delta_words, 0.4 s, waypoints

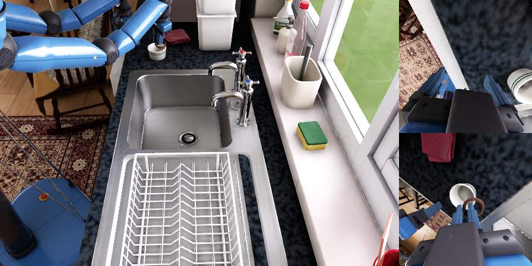R -173 736 1309, -17 94 28, 69 32 -65, 14. L -326 795 1416, 0 100 1, 88 0 -48, 94. Camera 1006, 1 71 71, 100 -1 0

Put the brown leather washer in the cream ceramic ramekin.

R left 17 down 6 away 32 tipleft 1 close 14 L right 0
